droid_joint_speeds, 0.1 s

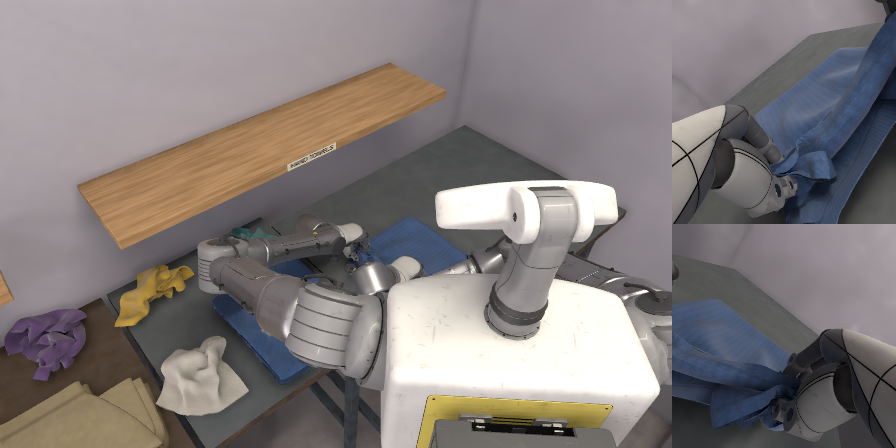R joints 67 3 -100 87 33 -116 146, 561 68 90, 23 -21 -95, 71 -63 31, 0, tips 18 48 131, 26 65 135, 7 65 136, -11 61 132. L joints 47 49 -72 84 76 -18 -11, 706 198 39, 14 -17 -98, -63 75 -22, 0, tips 18 -47 132, 18 -64 136, 6 -62 135, -11 -57 131. Torso joints 812. Base. Camera -363 199 1139, 74 5 -67, 6 -100 0

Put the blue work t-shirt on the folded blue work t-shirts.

[0.00, 0.00, 0.00, 0.00, 0.00, 0.00, 0.00, 1.00, 0.000, 0.000, 0.000, 0.000, 0.000, 0.000, 0.000, 0.000, 0.000, 0.000, 0.000, 0.000, 0.02, 0.01, -0.02, 0.07, -0.48, -0.27, 0.48, 1.00, -0.020, 0.110, 0.070, 0.008, -0.051, 0.039, 0.000, -0.030, 0.020, 0.000, -0.032, 0.000, 0.000, 0.000, 0.000, 0.00]
